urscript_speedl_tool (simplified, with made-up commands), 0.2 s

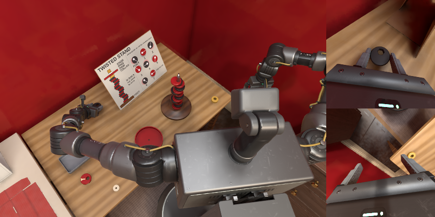R 487 1023 711, 0 100 0, -99 0 -11, 110. L -407 1166 713, 20 67 71, 96 1 -27, 54. Base. Camera 1210, -1 86 51, 100 1 0

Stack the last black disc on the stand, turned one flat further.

right: speedl(in_tool([0.000, 0.000, 0.000, 0.00, 0.00, 0.00]), a=5)
right: rq_move(0)
left: speedl(in_tool([0.037, 0.117, -0.180, -0.17, 0.00, 0.14]), a=5)
left: rq_move(152)
set_base([0.000, 0.000, 0.00])
